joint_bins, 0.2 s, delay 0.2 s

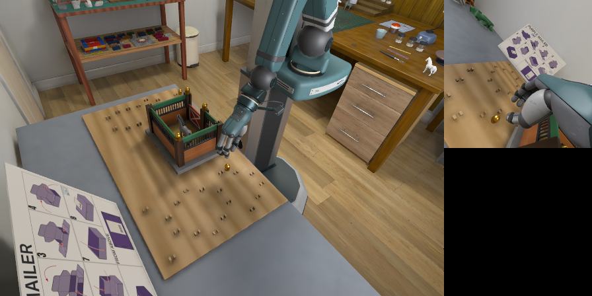R joints 76 23 141 -31 -2, 181 -429 93, 2 -17 -98, 26 -95 17, 23, tips 15 28 125, 24 66 125, 6 66 125. Torso joints 607. Base. Camera 609 -786 653, -56 43 -70, 56 83 6

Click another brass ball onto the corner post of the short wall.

128 129 128 127 128 62 128 128 128 128 128 128 128 128 128 128 128 128 128
